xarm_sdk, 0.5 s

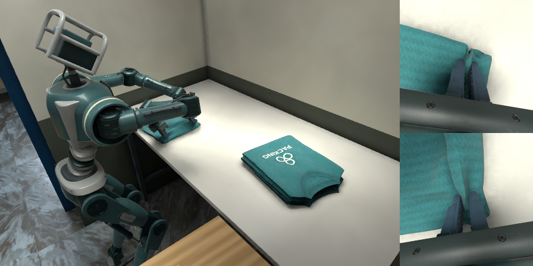R 372 0 830, 33 4 -94, 8 -100 -2, 11. L 568 11 827, 34 3 -94, 6 -100 -1, 8. Base. Camera -229 -1160 1640, 49 69 -53, 78 -62 -9
right.set_servo_cartesian([371.8, -0.3, 829.8, -179.0, -19.5, 4.1])
right.set_gripper_position(89)
left.set_servo_cartesian([567.8, 10.6, 827.1, -179.4, -20.1, 3.2])
left.set_gripper_position(58)
base.move(0.0, 0.0, 0.0)

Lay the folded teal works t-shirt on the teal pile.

right.set_servo_cartesian([372.1, -0.3, 828.7, -179.1, -19.4, 4.1])
right.set_gripper_position(48)
left.set_servo_cartesian([568.3, 8.4, 825.2, -179.5, -20.1, 3.3])
left.set_gripper_position(314)
base.move(0.2, 0.0, 0.0)
